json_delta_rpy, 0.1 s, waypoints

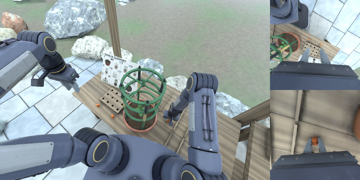R 427 -152 23, 0 0 -100, 0 100 0, 21. L 250 381 494, 0 0 -100, 0 100 0, 36. Base. Camera 42 21 901, 56 16 -81, 28 -96 0

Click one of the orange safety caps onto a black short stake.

{"right": {"position": {"x": 0.2, "y": 0.2, "z": 41.9}, "rotation": {"roll": -0.1, "pitch": 0.3, "yaw": 0.4}, "grip": 0.00}, "left": {"position": {"x": -0.2, "y": -0.1, "z": 0.2}, "rotation": {"roll": -0.1, "pitch": 0.1, "yaw": -0.2}}, "base": {"forward": 0.1, "left": -0.2, "turn_left": 0.0}}
